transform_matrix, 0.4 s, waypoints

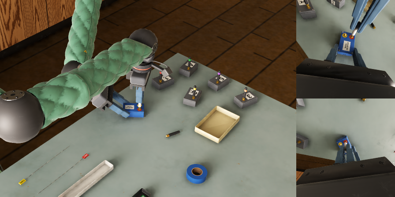R 799 -147 875, -1 0 -100, -22 -98 0, 7. L 755 -135 819, 77 -1 -64, -1 -100 0, 44. Camera 749 -1383 1879, 5 77 -63, 100 -2 5
right matrix: 0.976 -0.220 -0.009 0.799 -0.220 -0.976 0.002 -0.147 -0.009 0.000 -1.000 0.875; gripper: 0.007
left matrix: 0.643 -0.012 0.765 0.755 -0.006 -1.000 -0.011 -0.135 0.765 0.003 -0.643 0.819; gripper: 0.044

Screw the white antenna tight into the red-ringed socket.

right matrix: 0.441 -0.897 -0.002 0.800 -0.897 -0.441 0.000 -0.148 -0.001 0.002 -1.000 0.875; gripper: 0.000
left matrix: 0.644 -0.009 0.765 0.754 -0.004 -1.000 -0.008 -0.134 0.765 0.002 -0.644 0.818; gripper: 0.034
